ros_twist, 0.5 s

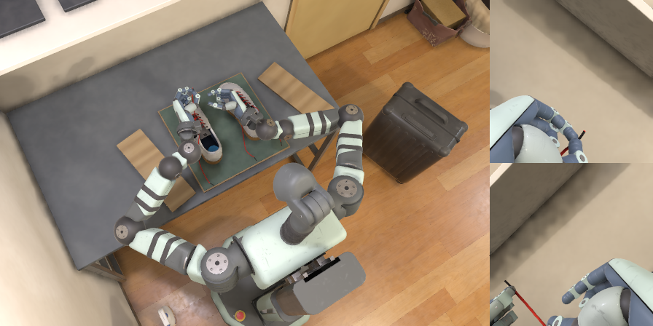R 549 -26 1074, 45 89 11, 89 -46 6, 9, tips 12 24 105, 13 55 105, 6 37 62, -8 33 55. L 575 17 1124, 48 -88 -2, -88 -48 0, 0, tips 15 -36 91, 15 -46 92, 5 -38 53, -8 -36 47. Base. Camera -30 280 2260, 27 -23 -94, -51 -86 6

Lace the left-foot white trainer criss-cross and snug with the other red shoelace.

right_twist: {linear: {x: 0.017, y: 0.042, z: 0.013}, angular: {x: 0.08, y: 0.06, z: -0.06}}
right_gripper: {position: 0.009}
right_thumb: {thumb_x: 0.000, thumb_y: 0.000, thumb_z: 0.000}
right_index: {index_x: 0.000, index_y: 0.000, index_z: 0.000}
right_middle: {middle_x: 0.000, middle_y: 0.000, middle_z: 0.000}
right_ring: {ring_x: 0.000, ring_y: 0.000, ring_z: 0.000}
left_twist: {linear: {x: 0.001, y: 0.001, z: -0.013}, angular: {x: 0.00, y: 0.00, z: 0.00}}
left_gripper: {position: 0.000}
left_thumb: {thumb_x: 0.000, thumb_y: 0.000, thumb_z: 0.000}
left_index: {index_x: 0.000, index_y: 0.000, index_z: 0.000}
left_middle: {middle_x: 0.000, middle_y: 0.000, middle_z: 0.000}
left_ring: {ring_x: 0.000, ring_y: 0.000, ring_z: 0.000}
cmd_vel: {linear: {x: 0.000, y: 0.000}, angular: {z: 0.000}}
